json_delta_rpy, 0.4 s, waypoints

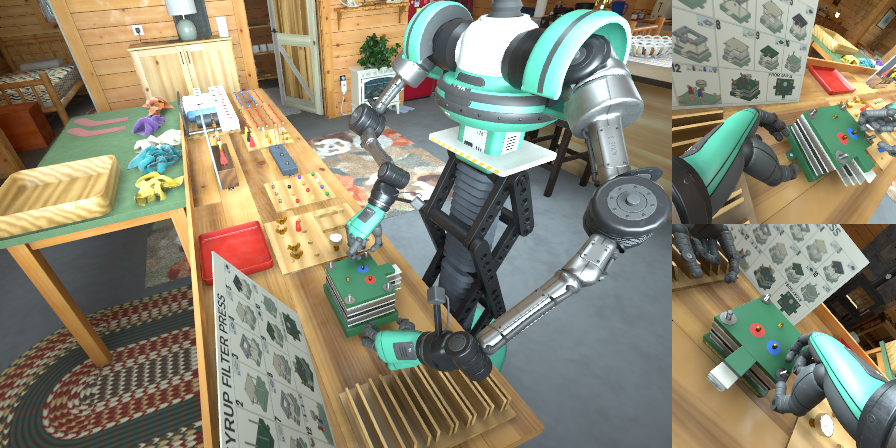R 380 36 97, 0 1 -100, 98 18 0, 20, tips 16 22 106, 17 71 108, 6 44 74, -10 41 65, -22 40 58. L 449 246 87, -35 -76 -56, -94 30 17, 45, tips 15 -17 124, 24 -77 125, 7 -77 125, -10 -40 66, -21 -40 59. Base. Camera 735 661 719, -33 -74 -58, -90 44 -5

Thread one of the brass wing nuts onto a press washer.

{"right": {"position": {"x": -0.8, "y": -0.1, "z": 48.0}, "thumb": {"thumb_x": -0.1, "thumb_y": 0.0, "thumb_z": 0.0}, "index": {"index_x": 0.0, "index_y": 0.1, "index_z": -0.1}, "middle": {"middle_x": 0.0, "middle_y": 0.0, "middle_z": 0.1}, "ring": {"ring_x": 0.0, "ring_y": -1.0, "ring_z": 0.6}, "little": {"little_x": 0.4, "little_y": -1.5, "little_z": 1.5}}, "left": {"position": {"x": 0.0, "y": 0.1, "z": 0.0}, "thumb": {"thumb_x": 0.2, "thumb_y": -0.1, "thumb_z": 0.0}, "middle": {"middle_x": 0.0, "middle_y": 0.1, "middle_z": 0.0}, "ring": {"ring_x": 0.0, "ring_y": 0.0, "ring_z": 0.2}, "little": {"little_x": -0.5, "little_y": 0.0, "little_z": -0.7}}, "base": {"forward": 0.1, "left": -0.2, "turn_left": 0.0}}
